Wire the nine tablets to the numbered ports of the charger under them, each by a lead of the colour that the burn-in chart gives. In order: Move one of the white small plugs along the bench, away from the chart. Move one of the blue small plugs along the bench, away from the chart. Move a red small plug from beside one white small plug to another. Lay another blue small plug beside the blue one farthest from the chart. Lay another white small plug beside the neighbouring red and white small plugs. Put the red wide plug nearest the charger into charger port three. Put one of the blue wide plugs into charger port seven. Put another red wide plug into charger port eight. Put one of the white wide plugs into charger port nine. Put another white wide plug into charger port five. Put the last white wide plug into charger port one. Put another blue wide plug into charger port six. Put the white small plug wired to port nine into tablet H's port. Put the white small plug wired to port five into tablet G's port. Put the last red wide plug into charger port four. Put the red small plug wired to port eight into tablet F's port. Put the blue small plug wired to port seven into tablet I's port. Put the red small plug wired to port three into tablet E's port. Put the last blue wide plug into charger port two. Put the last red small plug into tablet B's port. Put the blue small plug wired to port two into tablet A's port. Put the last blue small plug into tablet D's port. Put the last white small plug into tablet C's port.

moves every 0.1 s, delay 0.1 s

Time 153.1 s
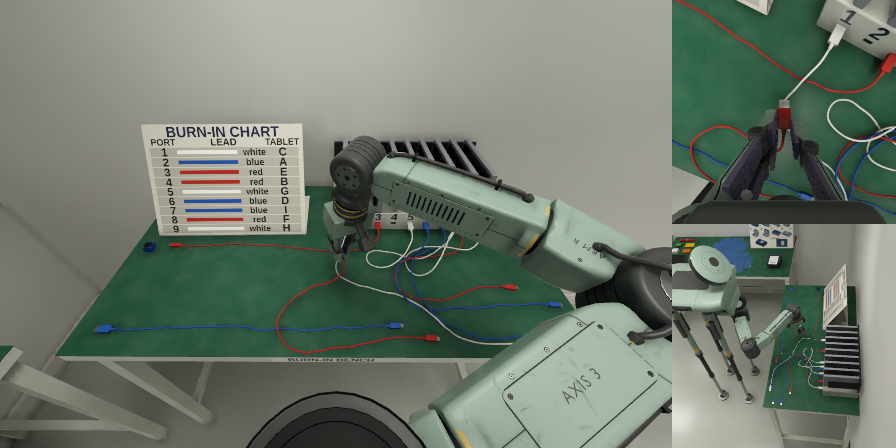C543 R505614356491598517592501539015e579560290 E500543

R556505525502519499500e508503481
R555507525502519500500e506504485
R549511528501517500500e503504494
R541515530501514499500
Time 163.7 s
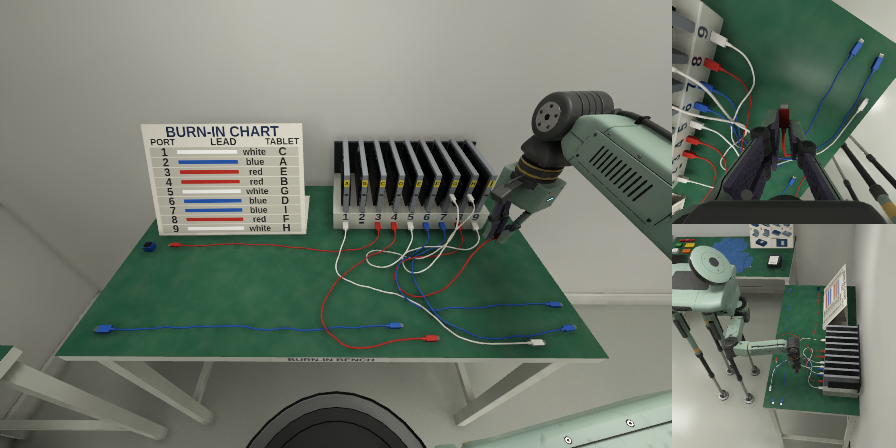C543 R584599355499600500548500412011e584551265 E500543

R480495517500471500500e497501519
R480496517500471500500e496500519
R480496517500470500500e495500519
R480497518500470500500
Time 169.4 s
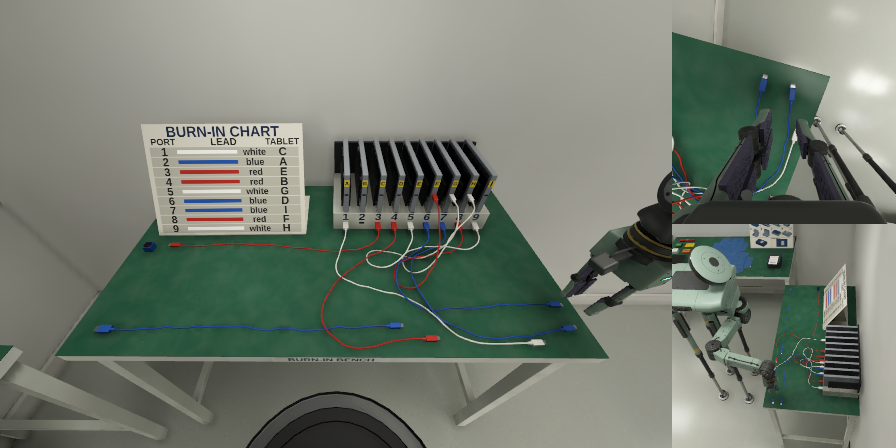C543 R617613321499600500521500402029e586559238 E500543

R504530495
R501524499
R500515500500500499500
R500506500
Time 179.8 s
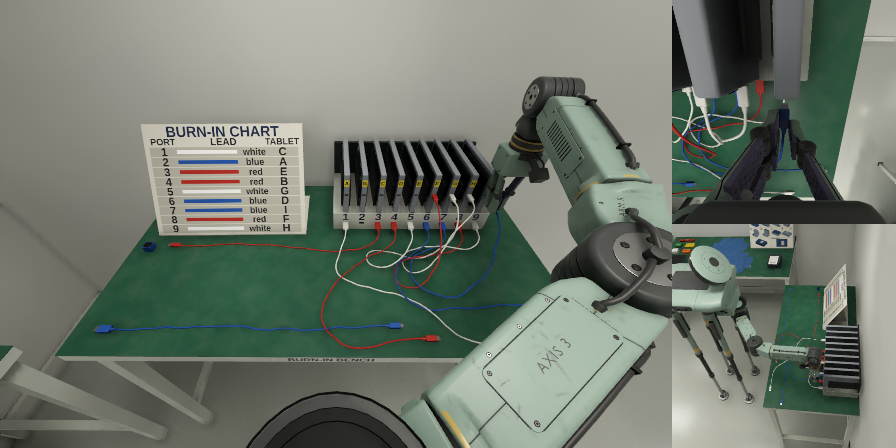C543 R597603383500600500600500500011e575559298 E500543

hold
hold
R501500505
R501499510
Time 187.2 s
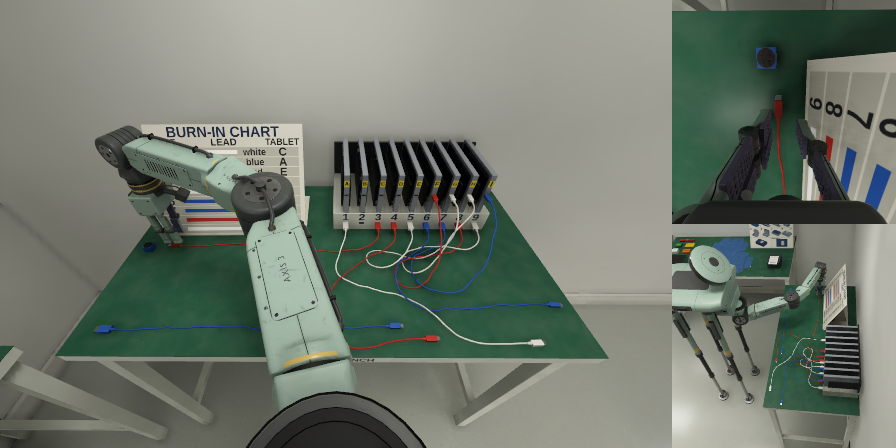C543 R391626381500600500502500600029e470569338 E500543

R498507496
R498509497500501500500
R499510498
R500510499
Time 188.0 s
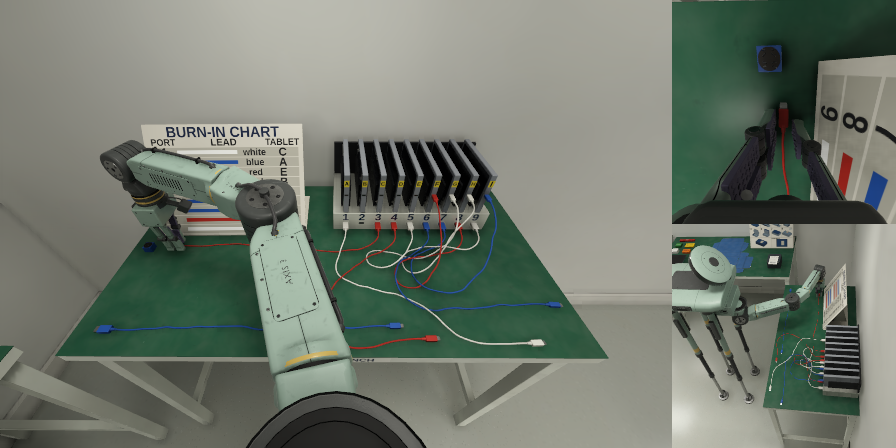C543 R390633379500600500503500600019e471573339 E500543

hold
R500501500
hold
hold
R500501500500500500481
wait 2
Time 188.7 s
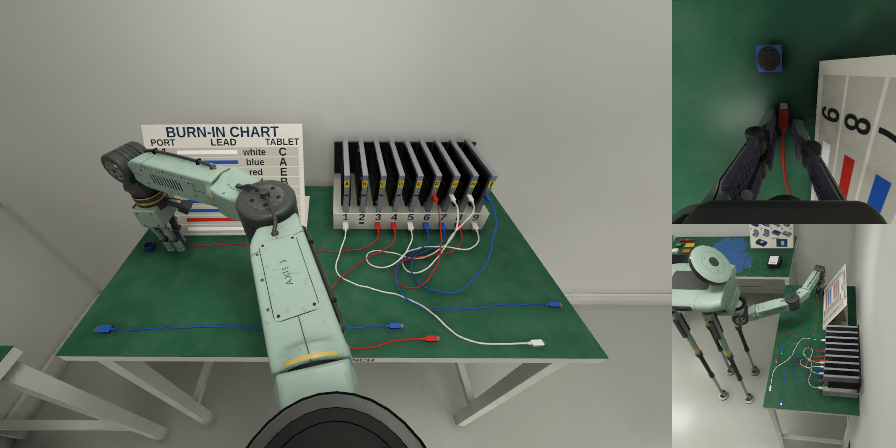C543 R390633379500600500503500600018e471574339 E500543

hold
hold
hold
hold
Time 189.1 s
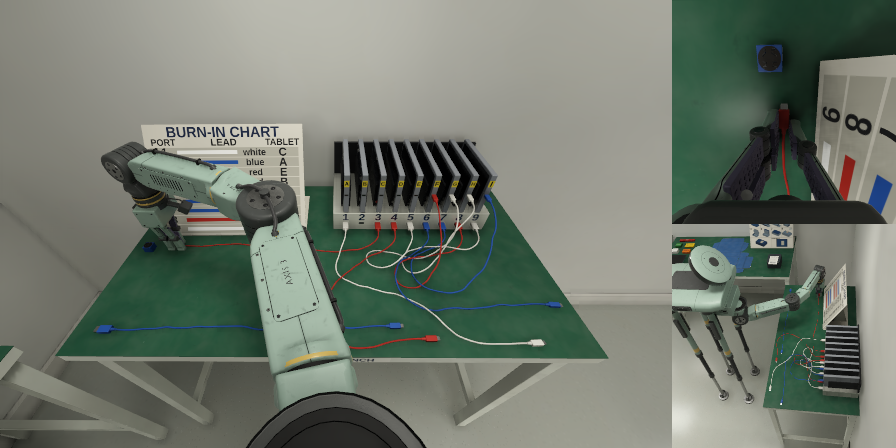C543 R390633379500600500503500600011e471574339 E500543

hold
R503493500
R508479500e507486502
R515463500e515477502
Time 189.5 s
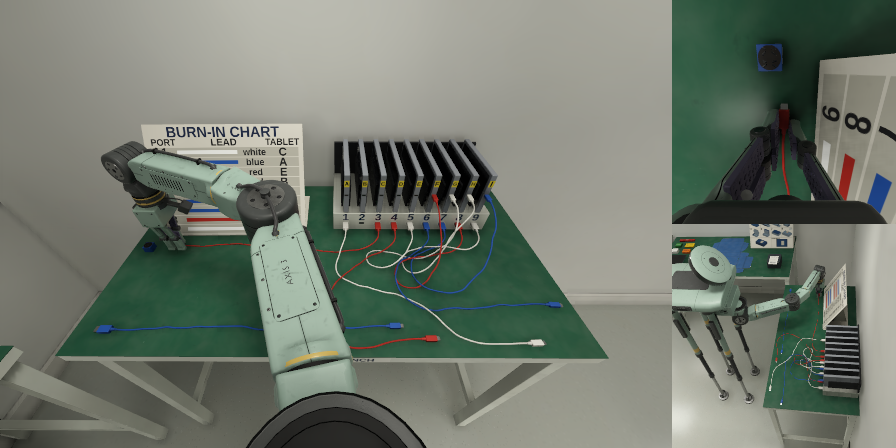C543 R391632379500600500503500600011e472573339 E500543

R521450499
R529447499499502500500
R538451499499506499500
R548463498499510499500e543479502
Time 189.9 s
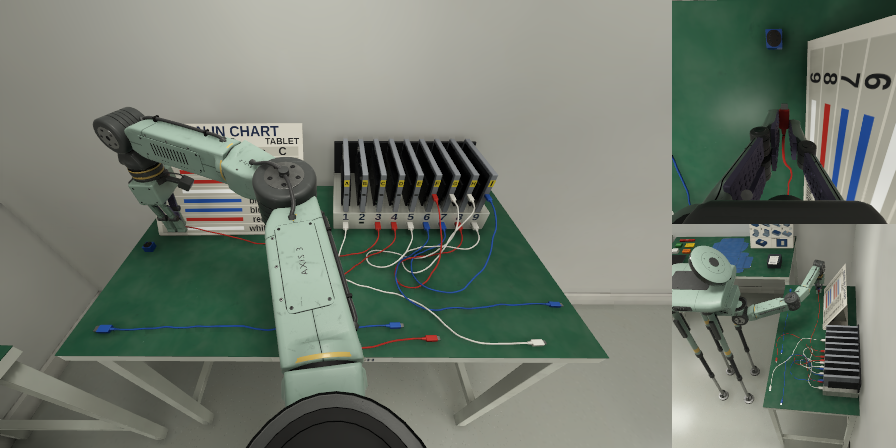C543 R400613379499600501504499600011e481563340 E500543

R556477497499514500500e554484501
R562488497499517500500e560490498
R563494498499518499500e558495494
R565496498499519499500e559497490
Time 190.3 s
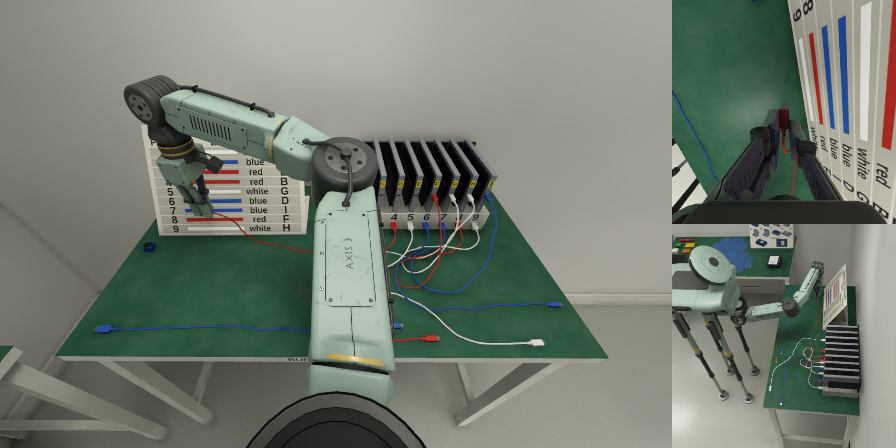C543 R423601378499600501523499597011e504556340 E500543

R565497497498520500500e556498487
R564498497498519500500e553497483
R563498497499519499500e551497479
R564497498499520499500e549498476
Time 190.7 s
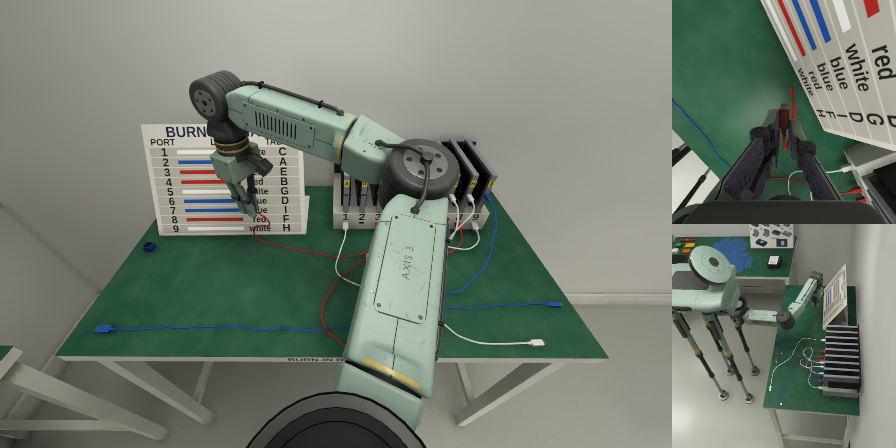C543 R451600377499600500550500587011e530554334 E500543

R566497498499520500500e547499473
R564497497499519500500e543499471
R563497497499519499500e539499470
R565497498500519499500e537500468
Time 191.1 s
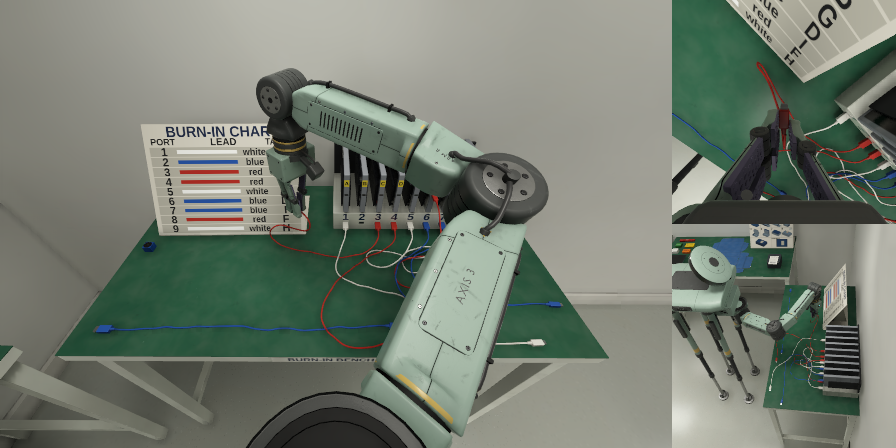C543 R479598376499600500573501568011e551553322 E500543

R564497498500519500500e534501467
R563497498499519500500e529499467
R563497498499519499500e525499468
R564497497500519499500e523500468
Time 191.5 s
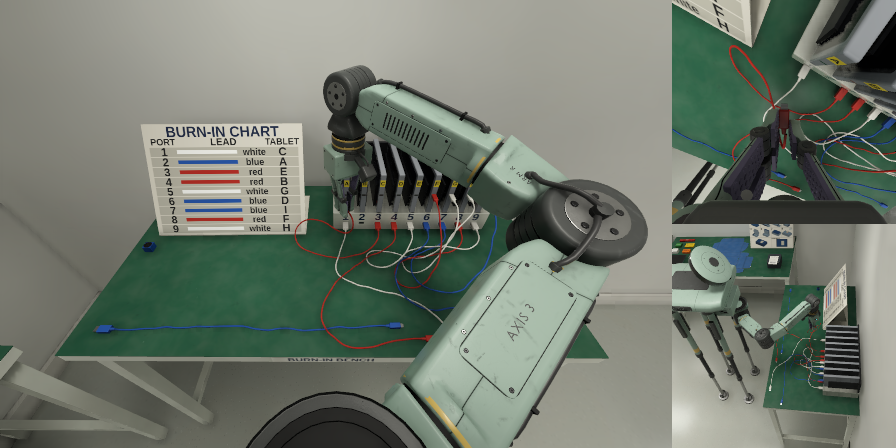C543 R508597375499600500590501544011e566553308 E500543

R565497497500519500500e521501469
R562498500500518500500e516501474
R558502504500517499500e511502481
R548507510500514499500e505503493
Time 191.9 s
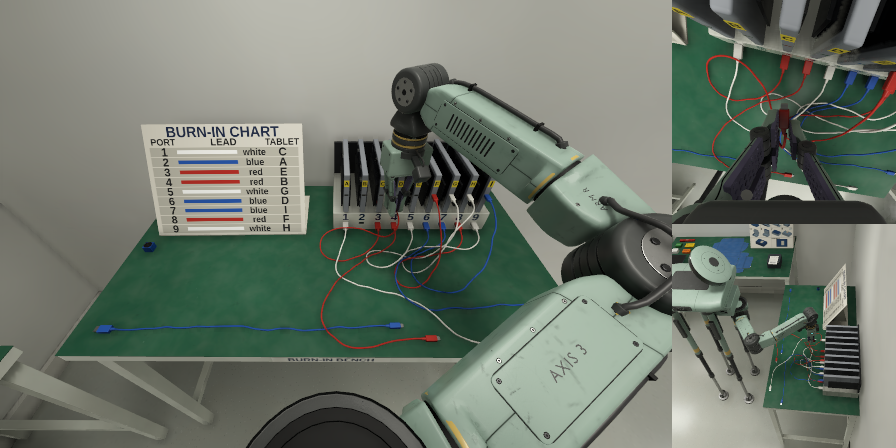C543 R536596374499600500599501517011e575554295 E500543

R532513518500510499500
R518516523500506499500
R506514521
R500509514
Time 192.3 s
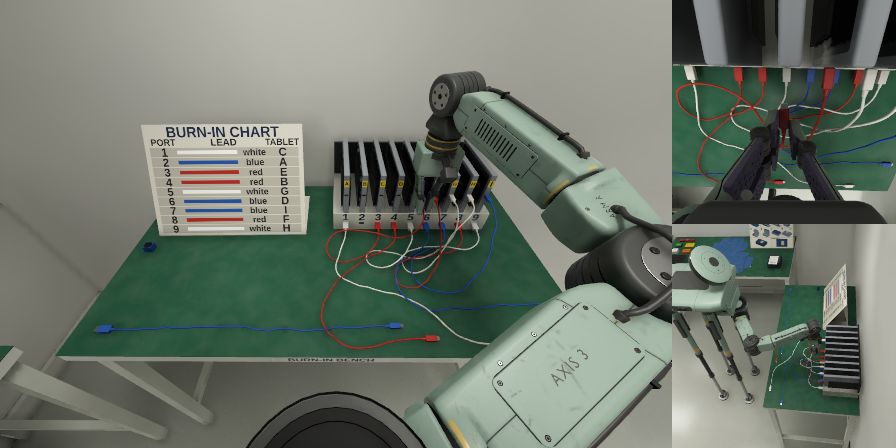C543 R551600380499600499600501500011e575557295 E500543

R498504506
hold
hold
hold
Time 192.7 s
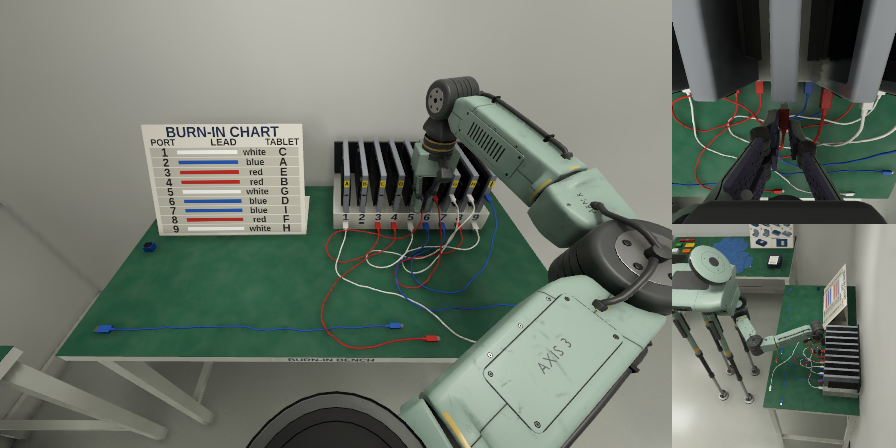C543 R552603384500600500600500500011e574558298 E500543

R500500504
R499500509
R499500509
R500500508
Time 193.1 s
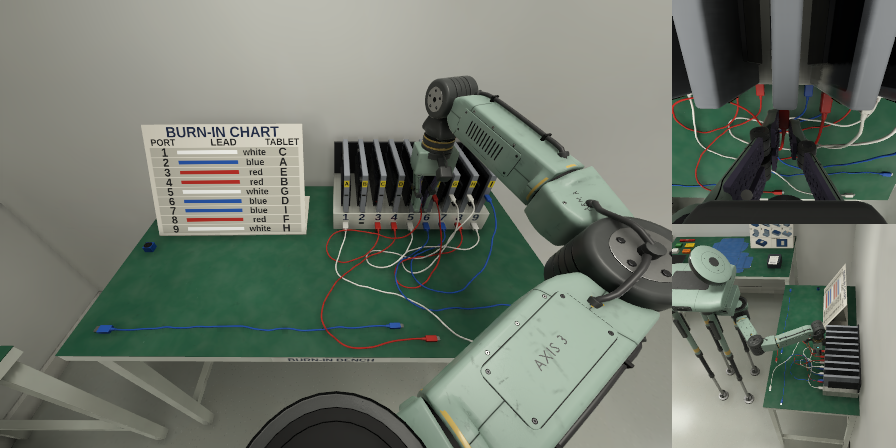C543 R551603386500600500600500500011e573559300 E500543

R500500507
R500500507
R500500507501499500500
R500500508
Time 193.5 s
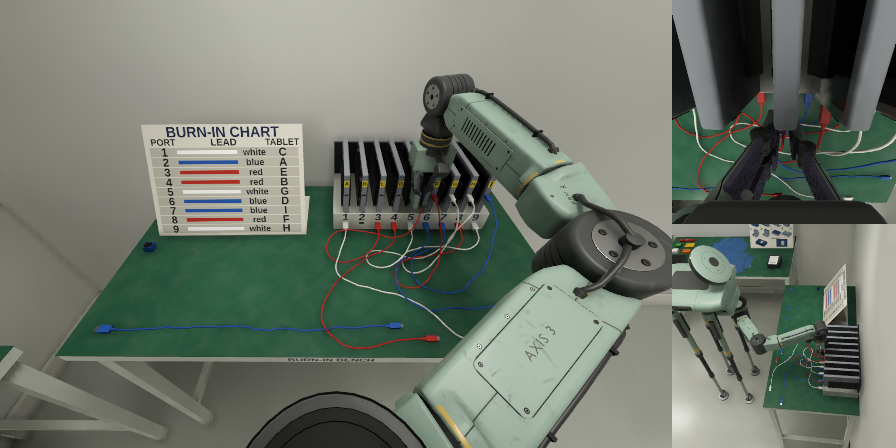C543 R551603389500600499600500500011e571559303 E500543

R500500509
R500500509e496496504
hold
R499500505
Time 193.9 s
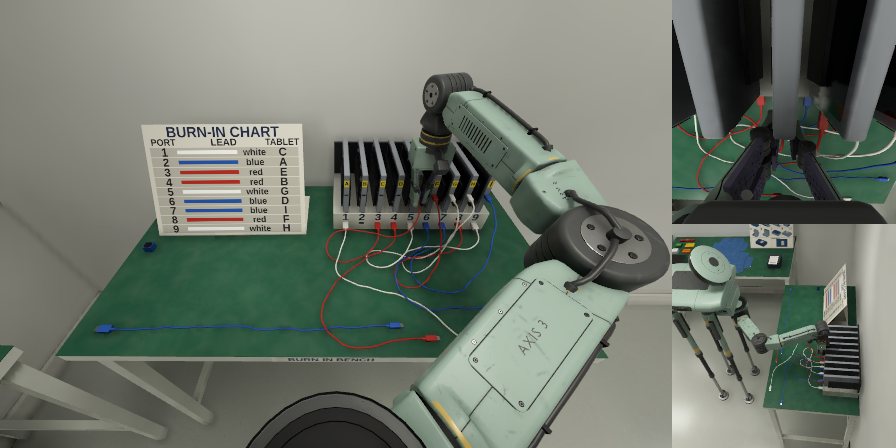C543 R552603391499600498600501501011e570558305 E500543

R499500503
R499500500
hold
R500500500
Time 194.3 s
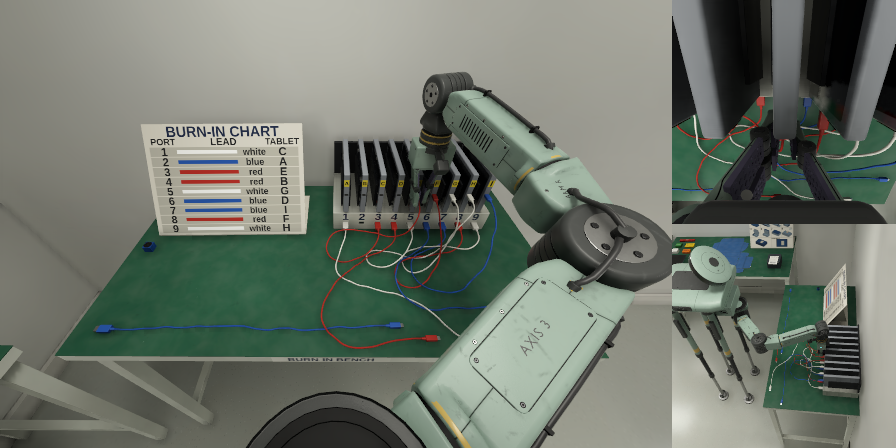C543 R551603390500600500600500501011e570558304 E500543

hold
hold
R500500500500500500522
hold
hold
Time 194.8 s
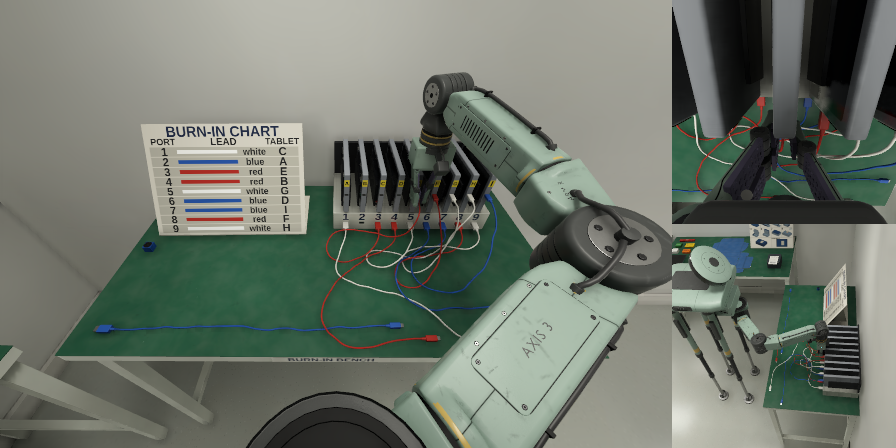C543 R551603390500600500600500501012e571558303 E500543

R500500500
hold
hold
R498493497
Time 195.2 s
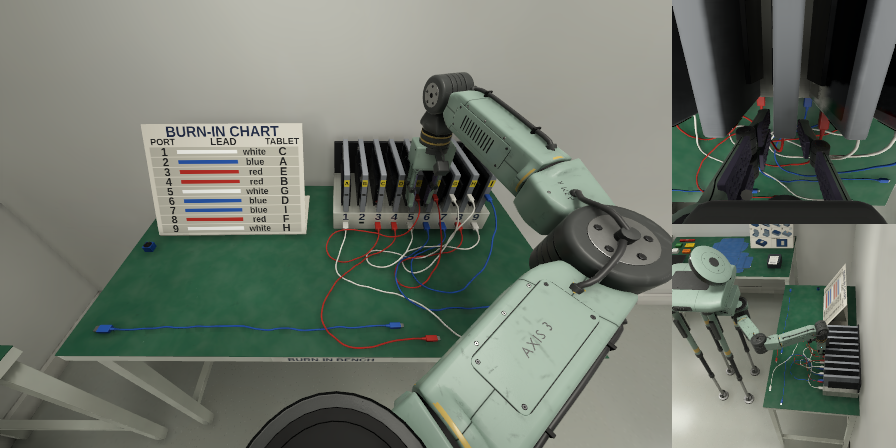C543 R551603390500600500600500501033e571558303 E500543

R496482490500499500500
R485478483500496500500
R467482478501491500500e503489491
R452490477501488500500e502491492
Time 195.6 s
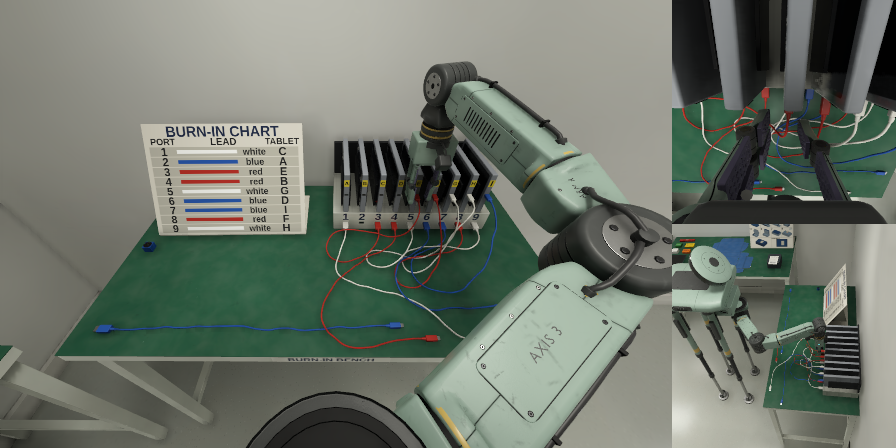C543 R548597386500600500600500504033e572555301 E500543

R445498477501486500500e500496498
R442502478501485501500e498500504
R443504478500485501500e495500508
R441505478500485501500e492501512
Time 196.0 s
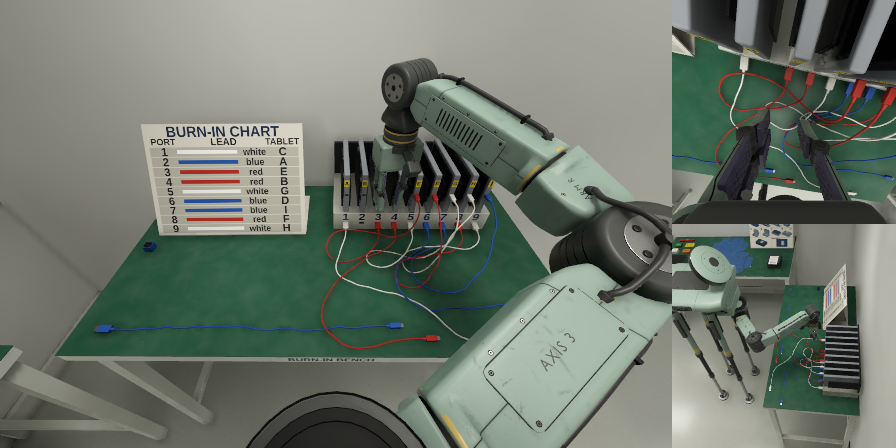C543 R526595376500600503597499524033e572553299 E500543

R441505479501485501500e490501515
R441505479501484501500e487500518
R442505478500484501500e485500520
R442505478500485501500e481500523
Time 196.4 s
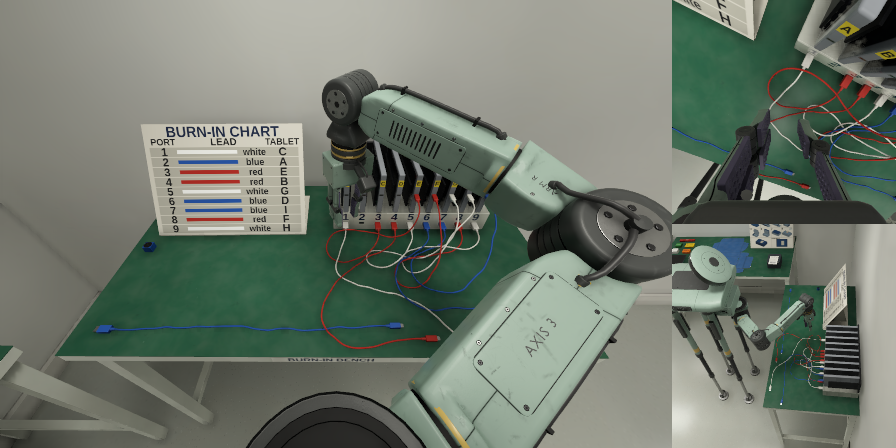C543 R501597367499600504589499545033e568553305 E500543

R442505479500485502500e478499524
R443504479501485502500e475499525
R443504478501485501500e471498526
R443505478501485501500e467499527
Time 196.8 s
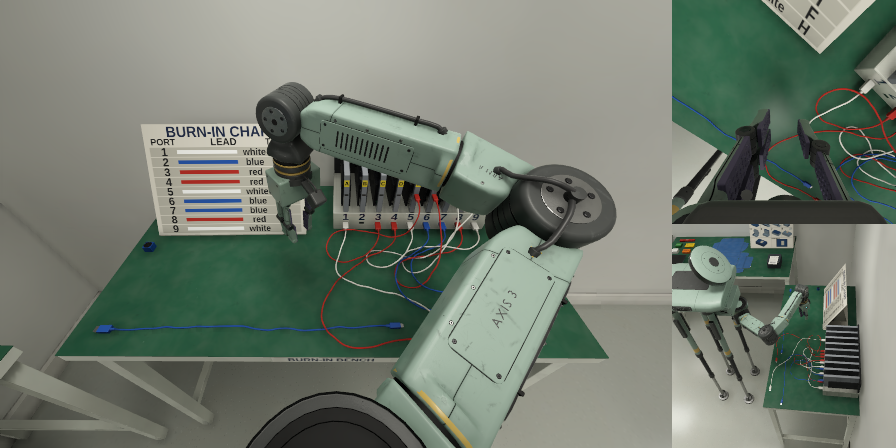C543 R475599357497600505577500564033e558552316 E500543

R443505479500485502500e464499526
R442505479500485502500e460500526
R443504479501486502500e458501524
R443504479501485502500e456499521
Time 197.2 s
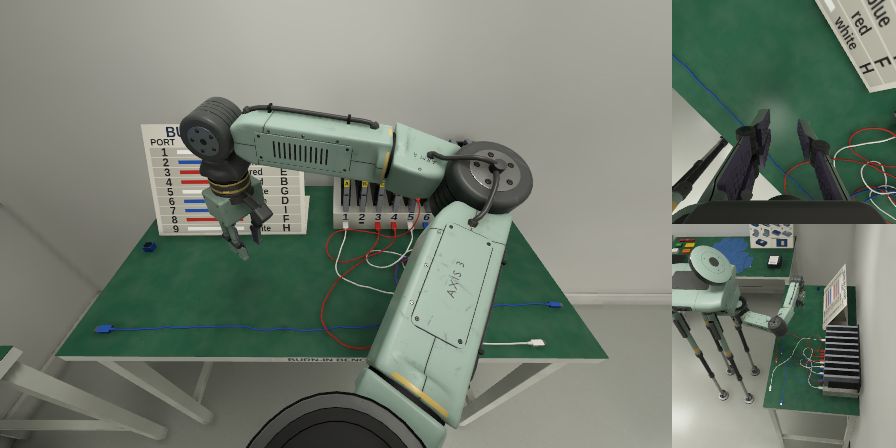C543 R450601348494600504560500580033e541551328 E500543

R443504479500485502500e452499519
R443505478500485502500e450500516
R443505478501485502500
R443504479501485502500
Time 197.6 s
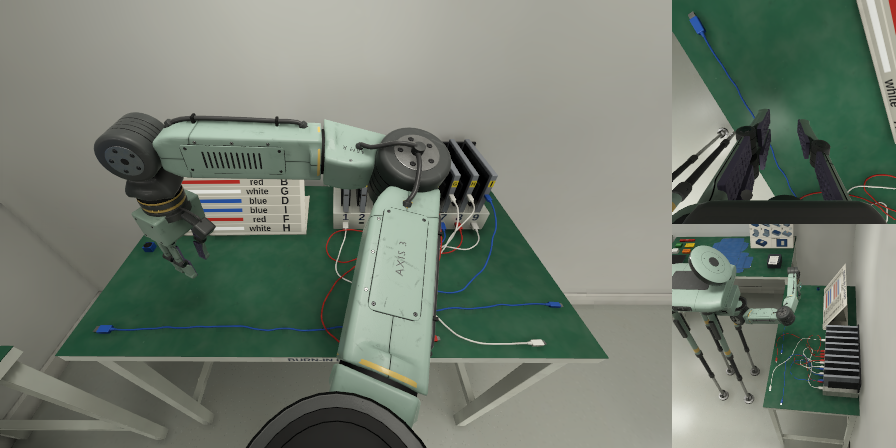C543 R425603338492600503540500592033e520550336 E500543

R444504480500486502500e447504507
R442506478500485502500e445504503
R444507479501485502500e446505499
R448513481501486502500e450512498
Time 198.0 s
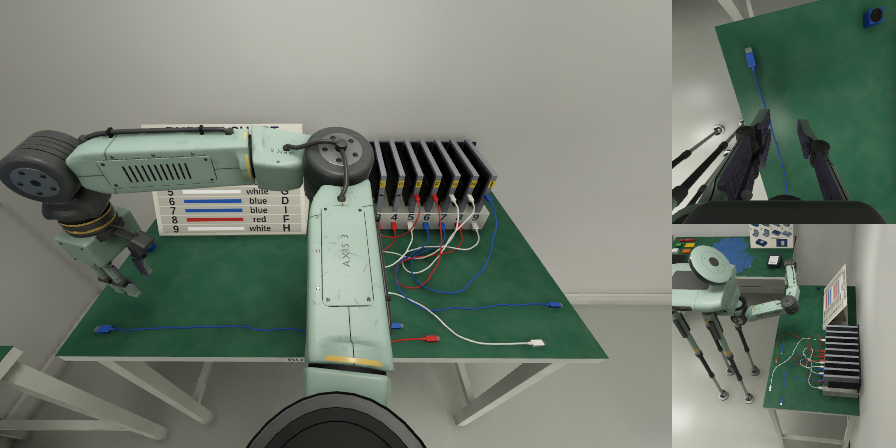C543 R400605329489599502519500598033e496552339 E500543

R456523484500489502500e461516498
R469531489500492502500e473518499
R483534494500495501500e487518501
R494531499e496515502
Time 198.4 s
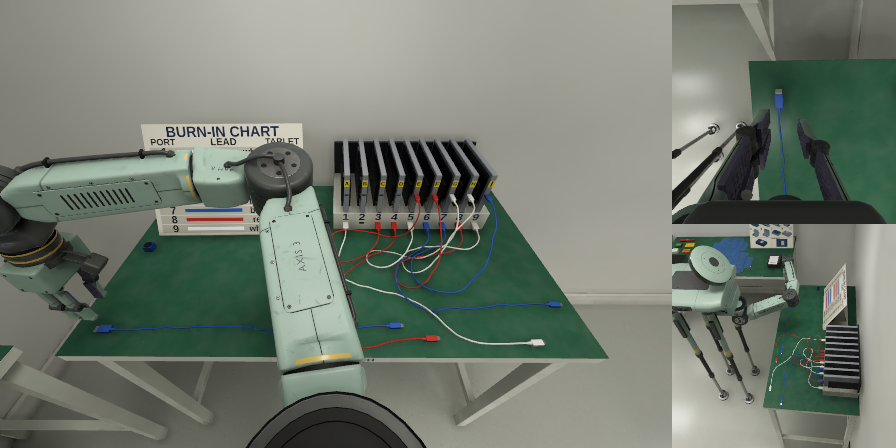C543 R381614321488599500501500600033e477558338 E500543

R499525501
R500515501
R501506500
R501501500
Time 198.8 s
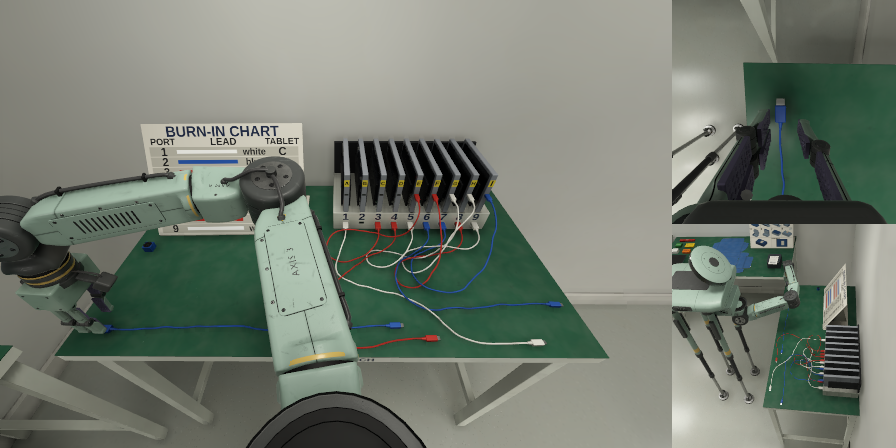C543 R379625321487599500500500600033e475563339 E500543

hold
hold
R500505498500500500490
R501510497
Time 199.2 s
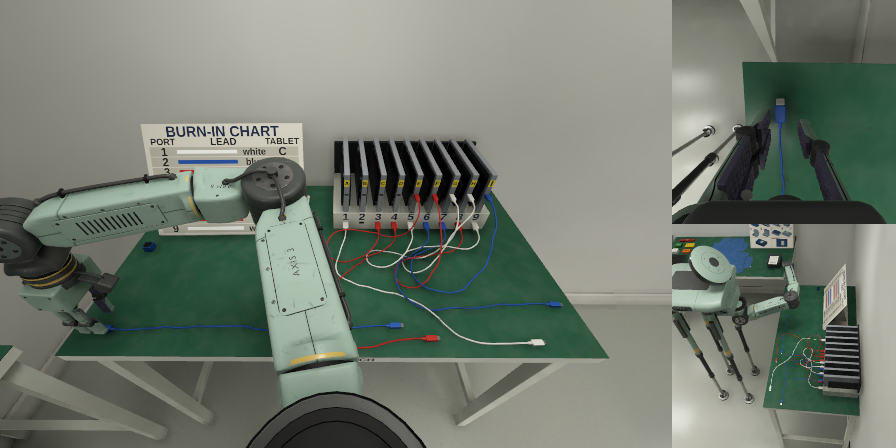C543 R379625321487599500500500600033e476563339 E500543

R501513497500500501500
R501512499
R501510499
R500508499
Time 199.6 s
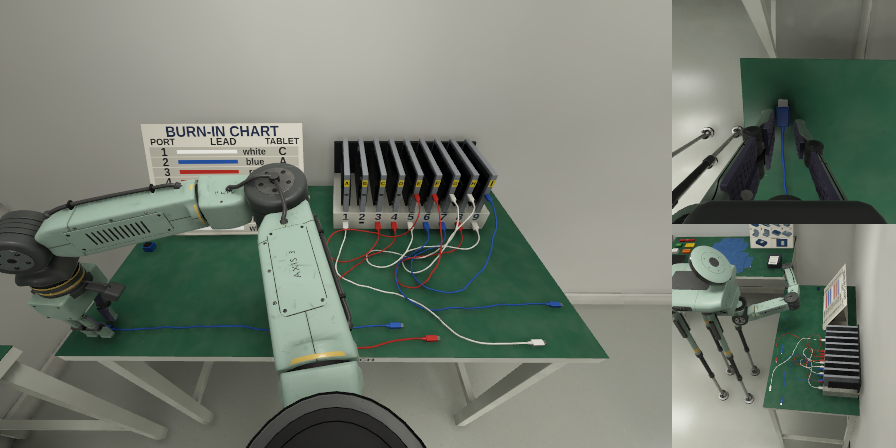C543 R379630320486599500500500600023e476566340 E500543

R499506500
hold
R500501500
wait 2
R500501500500500500477
hold
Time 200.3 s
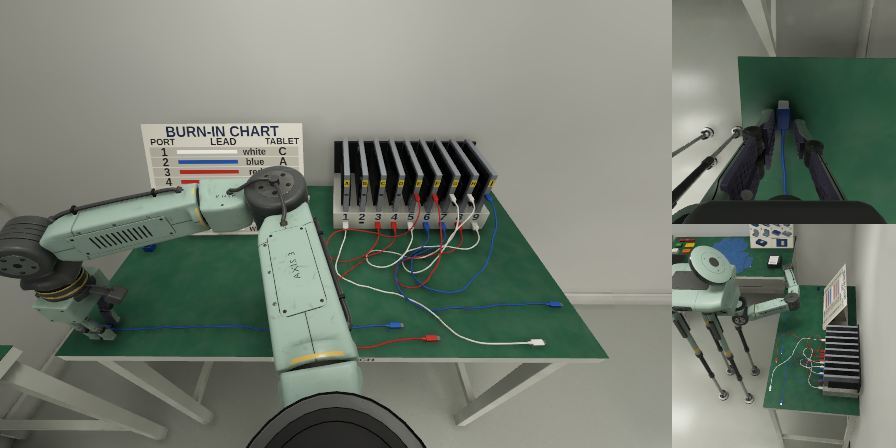C543 R379632320486599500500500600023e476568340 E500543

hold
hold
hold
hold
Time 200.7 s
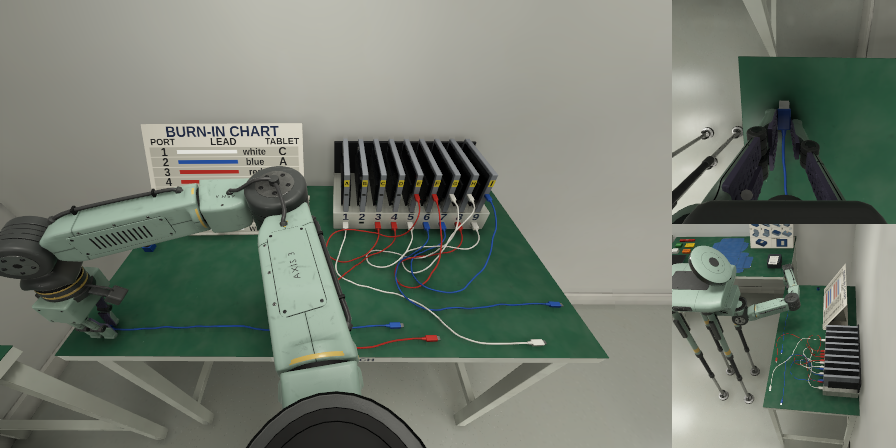C543 R379632320486599500500500600015e476568340 E500543

hold
hold
R503493500e504492500
R508480500e508485500
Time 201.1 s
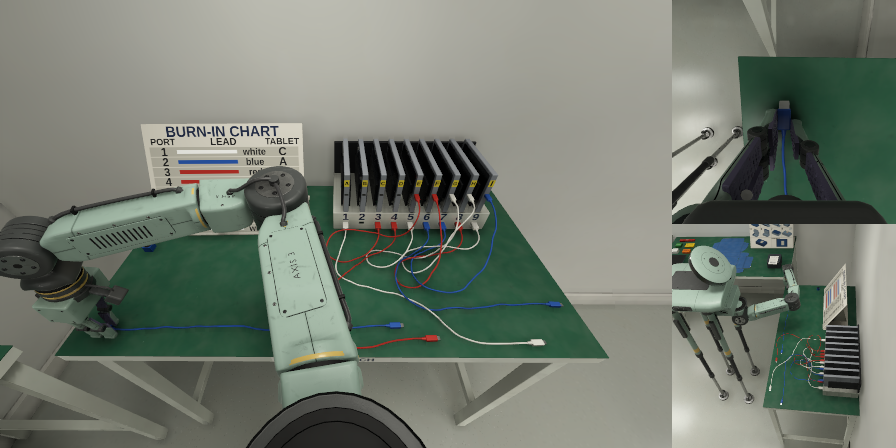C543 R379632320486599500500500600015e476568340 E500543

R515466501500501500500e513481500
R522455501e521477500
R531453505500504500500e530476500
R541459510500509500500e540479500
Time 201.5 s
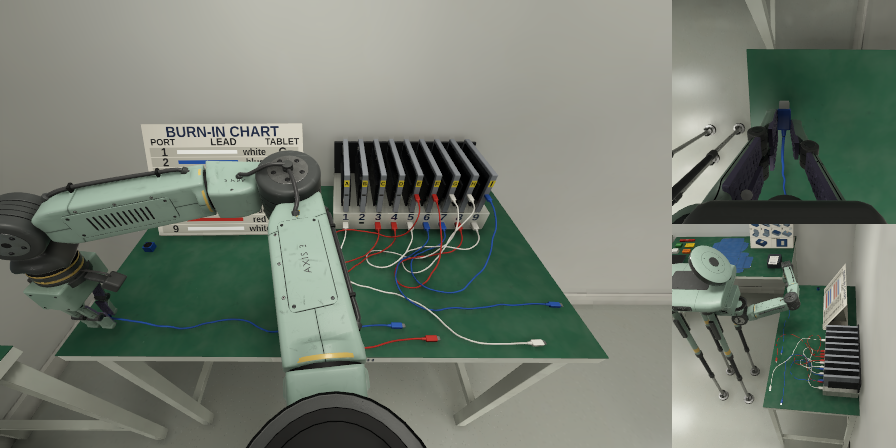C543 R386619320486599500501500600015e483560340 E500543

R549473515499513500500e549485499
R555487520499518500500e557491497
R557497523500520500500e559496494
R558501523500520500500e559498490
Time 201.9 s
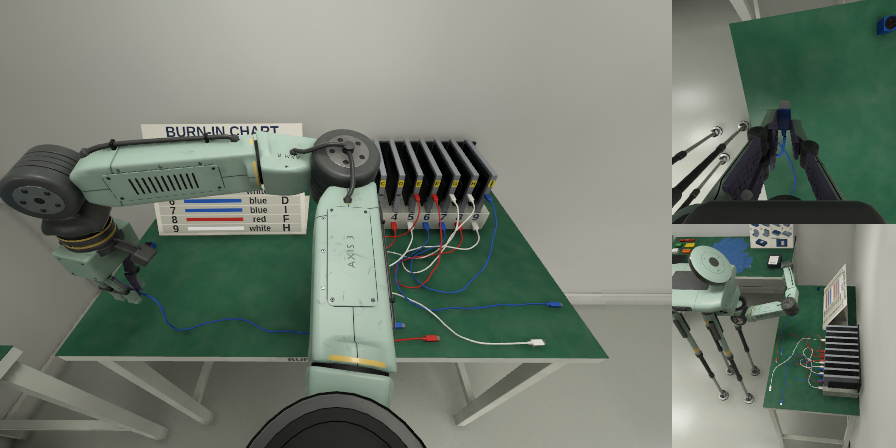C543 R406606326485599503520500598015e504553339 E500543

R559503524500521500500e560499486
R559503524500522500500e558501482
R558503523500521500500e553503479
R559503524500521500500e553504475
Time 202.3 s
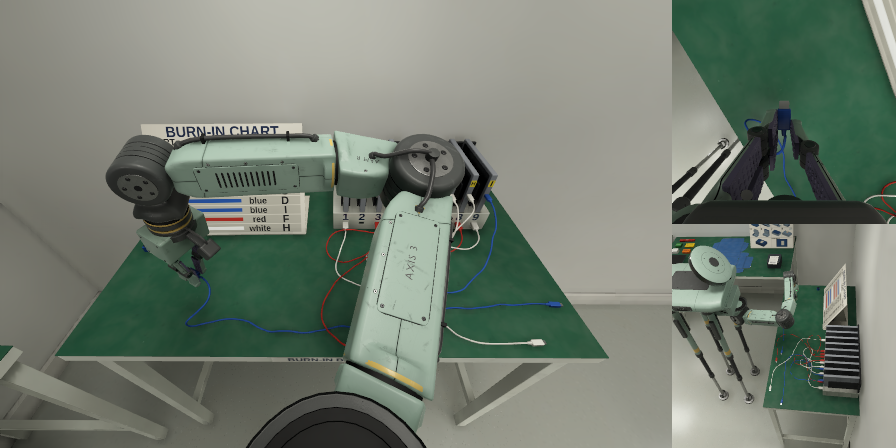C543 R431607337485599508549500587015e531552333 E500543

R558503524500521500500e548502472
R558503524501521500500e546502469
R558502524501521500500e541503468
R559502524501522500500e538504466
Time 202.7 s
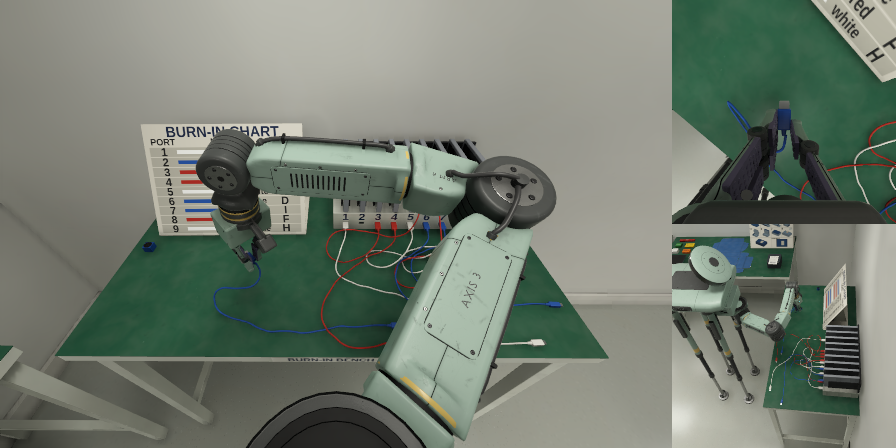C543 R457608347488598513574500567015e553554321 E500543

R557503523501521500500e532503467
R558503524501521500500e529503467
R558502524501521500500e524503470
R558502524501521499500e520504473
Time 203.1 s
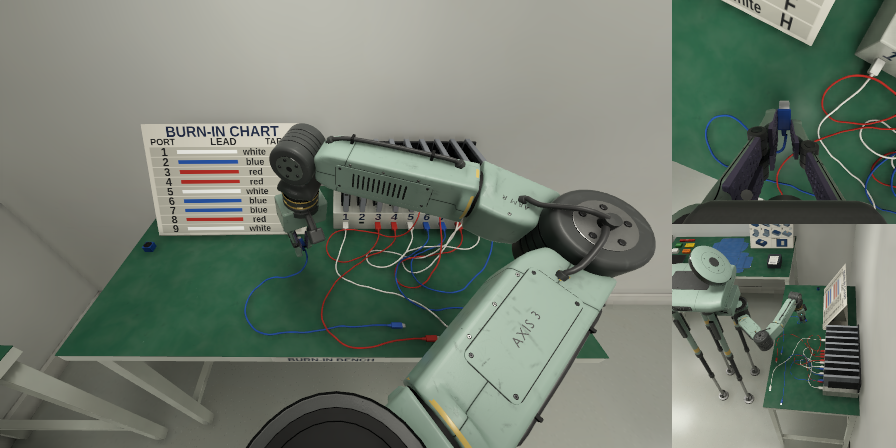C543 R483609357492598518592500540015e568556306 E500543

R556504524501520499500e516503476
R555506527501520500500e512504481
R547510533501517500500e506505492
R532517538501511499500e498508507
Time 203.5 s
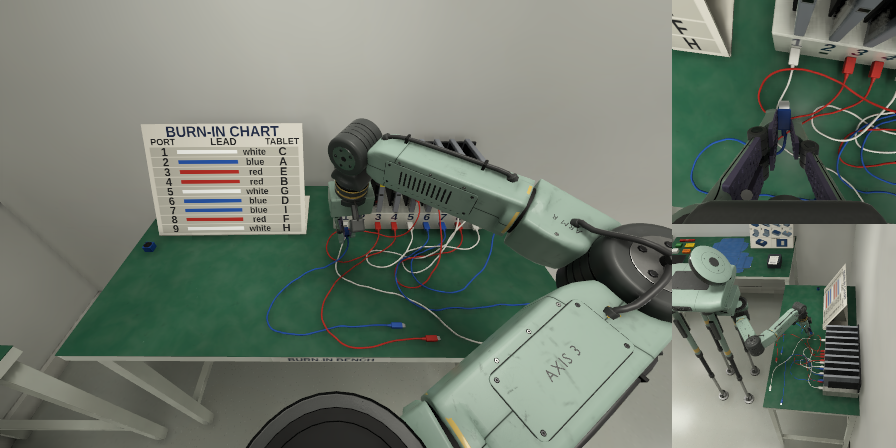C543 R508611368498598520600500510015e576558295 E500543

R516523536501506499500e494511515
R505528525e494514515
R500528514e497515510
R498524505e500513504
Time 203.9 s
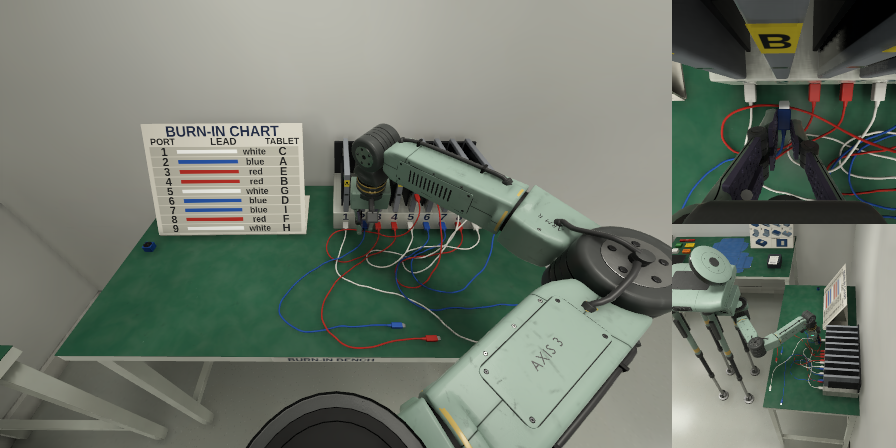C543 R518620382500598520600500498015e574563300 E500543

R498517500e500508502
hold
hold
R499500500
